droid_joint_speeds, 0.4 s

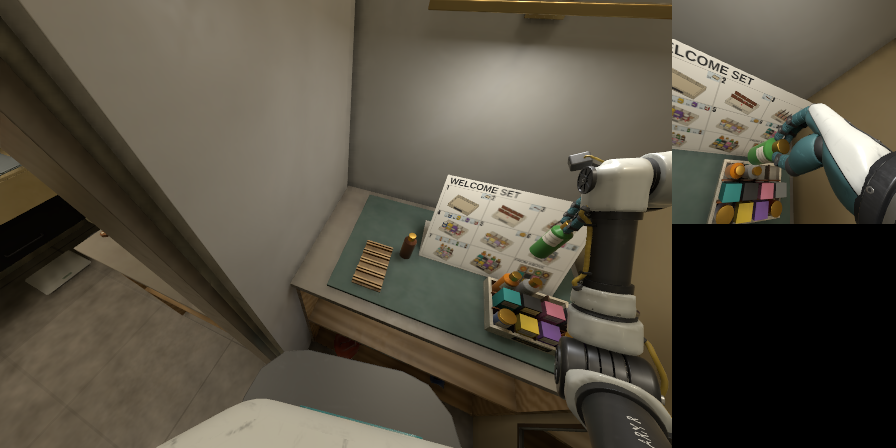R joints 36 34 102 17 -105 28, 510 -452 328, -1 0 -100, 85 -52 -1, 17, tips 15 29 124, 25 60 126, 7 63 125, -10 43 56, -22 42 51. Torso joints 437. Base. Camera 69 10 718, 65 13 -75, 20 -98 0

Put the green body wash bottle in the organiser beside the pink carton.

[0.00, 0.00, 0.00, 0.00, 0.00, 0.00, 0.97, 0.000, 0.000, 0.000, 0.000, 0.000, 0.000, 0.000, 0.000, 0.000, 0.000, 0.000, 0.000, 0.000, 0.000, 0.000, 0.000, 0.000, 0.000, -0.083]
